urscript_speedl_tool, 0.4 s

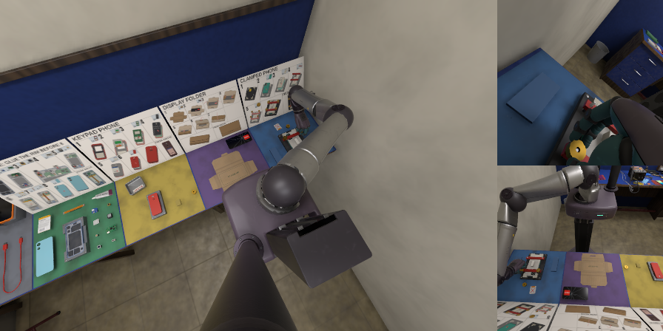R 321 876 570, 2 100 -3, 48 -3 -88, 17, tips 14 32 124, 24 63 125, 5 64 125, -10 43 56, -22 42 51. Base. Camera 933, 0 93 36, 100 0 0

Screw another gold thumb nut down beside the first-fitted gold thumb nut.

speedl(in_tool([0.002, 0.000, 0.000, 0.01, -0.07, 1.76]), a=5)
rq_move(249)
set_thumb([0.003, -0.002, -0.002])
set_index([-0.001, -0.004, -0.001])
set_middle([0.002, -0.003, -0.001])
set_ring([0.000, 0.000, 0.000])
set_little([0.000, 0.000, 0.000])
set_base([0.000, 0.000, 0.000])
